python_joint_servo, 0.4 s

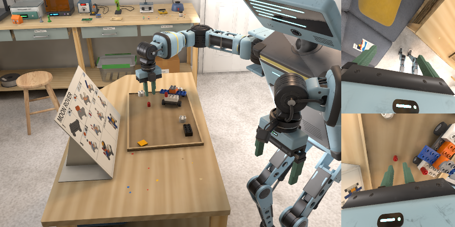R joints 114 75 -85 89 -90 90 -76, 486 -518 905, 0 1 -100, -100 1 0, 25. L joints -16 134 56 99 120 -88 43, 498 283 1080, 0 0 -100, 0 -100 0, 110. Torso joints 389. Camera 1013 702 1628, -39 -75 -54, -88 47 -2
right.servo_j([1.984, 1.313, -1.490, 1.559, -1.578, 1.574, -1.320])
right.gripper.move(0.025)
left.servo_j([-0.282, 2.341, 0.979, 1.724, 2.090, -1.529, 0.750])
left.gripper.move(0.110)
torso.move(0.389)

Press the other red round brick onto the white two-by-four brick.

right.servo_j([1.933, 1.289, -1.505, 1.518, -1.598, 1.506, -1.328])
